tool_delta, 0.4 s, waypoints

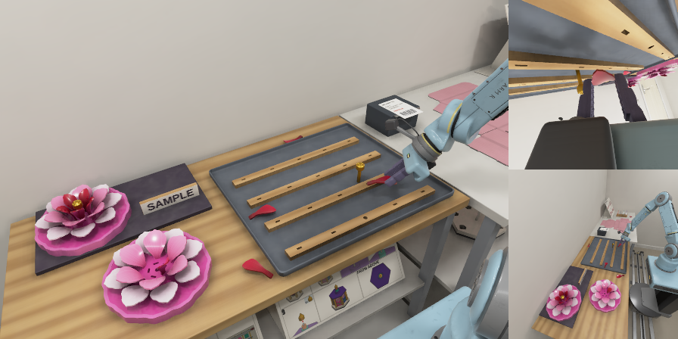R 291 548 699, -65 75 9, -25 -10 -96, 29. Base. Camera 615, -5 59 81, 100 8 0

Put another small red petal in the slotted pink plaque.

R482507494502502490492 B500500500
